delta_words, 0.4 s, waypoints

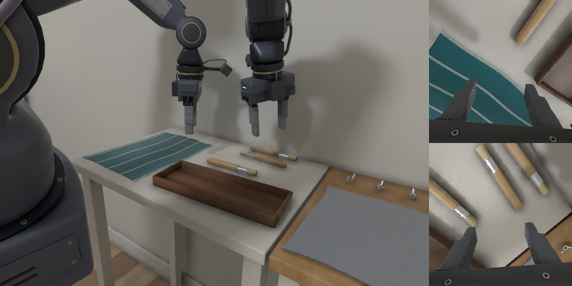R 133 180 614, 14 98 11, 92 -17 34, 60. L -56 202 682, 0 100 0, -3 0 -100, 60. Camera 296, 1 34 94, 100 -3 0

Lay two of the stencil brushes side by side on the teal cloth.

R right 32 down 27 away 50 tipaway 1 ccw 26 tipright 5 L right 60 down 13 near 33 cw 21
